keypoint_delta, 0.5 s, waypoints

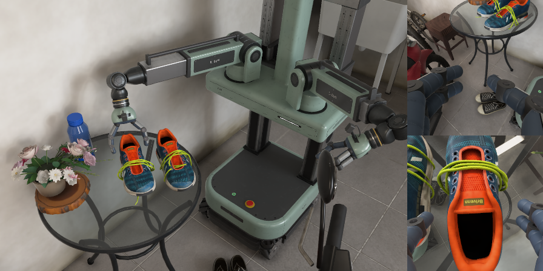R -270 974 1104, 17 86 -48, -94 0 -33, 106, tips 0 -62 145, 12 61 147, -12 61 147. L 378 850 901, -85 53 -2, 7 15 99, 30, tips 0 24 146, 12 -23 146, -12 -23 146. Camera 1758, 0 64 77, 100 -1 0

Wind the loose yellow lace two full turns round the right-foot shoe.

R528391543502498499502499499t500500500i500500500m500501500 L500500499501501506499499498t500501500i500499500m500500500
